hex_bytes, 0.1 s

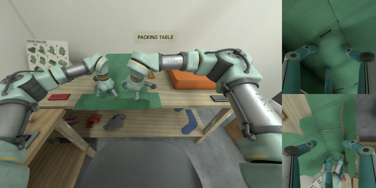R -44 351 422, -18 87 46, -71 21 -68, 76, tips 0 -45 147, 41 26 146, -39 23 147. L -206 438 450, 0 100 0, 1 0 100, 78, tips 0 45 146, 40 -21 147, -43 -27 147. Base. Head 0 42. Camera 456, 0 67 74, 100 0 0

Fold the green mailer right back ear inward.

8047158537338357527C88008008008008008008008008008008008008008008008EB8008008008008008008118197FD800800800800800
